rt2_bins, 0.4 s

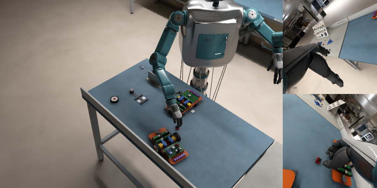R 586 -284 59, 8 2 -100, 95 30 9, 25, tips 15 27 125, 24 67 126, 6 67 125. L 467 280 327, 0 0 -100, -100 0 0, 96, tips 15 12 123, 21 -106 124, 4 -106 125. Base. Camera 1694 -547 1389, -72 3 -69, 4 100 0

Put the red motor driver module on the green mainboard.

0 125 135 105 128 129 136 197 128 130 128 128 127 128 128 127 128 128 128 128 128 128 128 0 128 128 128 128 128 128 128 128 128 128 128 128
